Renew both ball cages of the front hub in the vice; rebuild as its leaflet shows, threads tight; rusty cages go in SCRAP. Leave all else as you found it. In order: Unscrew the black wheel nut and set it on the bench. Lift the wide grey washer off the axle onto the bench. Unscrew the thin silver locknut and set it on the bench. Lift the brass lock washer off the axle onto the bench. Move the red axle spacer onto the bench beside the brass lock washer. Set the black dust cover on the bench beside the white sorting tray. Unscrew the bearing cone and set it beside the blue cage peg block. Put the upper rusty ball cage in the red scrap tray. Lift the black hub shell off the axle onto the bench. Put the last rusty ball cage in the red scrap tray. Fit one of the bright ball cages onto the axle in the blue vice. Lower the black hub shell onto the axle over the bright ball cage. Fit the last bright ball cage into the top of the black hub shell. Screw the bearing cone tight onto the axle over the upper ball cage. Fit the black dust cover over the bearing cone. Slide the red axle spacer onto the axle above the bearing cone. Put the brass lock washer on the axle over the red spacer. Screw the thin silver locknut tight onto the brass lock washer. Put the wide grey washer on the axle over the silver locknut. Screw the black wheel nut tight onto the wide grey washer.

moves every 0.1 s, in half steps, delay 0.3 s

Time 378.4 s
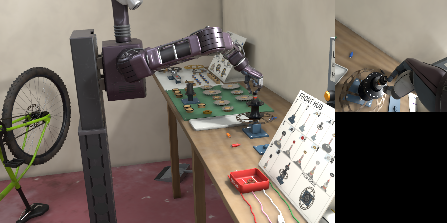C517 R582617681501600500600499492010t513522604i513552604m506536559r492534554l482534547e534554622

Ri500494499l500500501
Ri500495499l501499502
hold
hold
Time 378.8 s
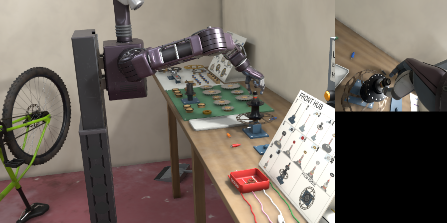C517 R583618682500600500600500492017t513520604i512562606m506536562r492534555l482534549e534555623

hold
R497498503500456500500t500499501i500499500e490500472
R498498507500412500500t500507499i501491498m500500499r500500499l500500499
R498496505500394500500t500502500i500499500m499500500r499500500l499500500
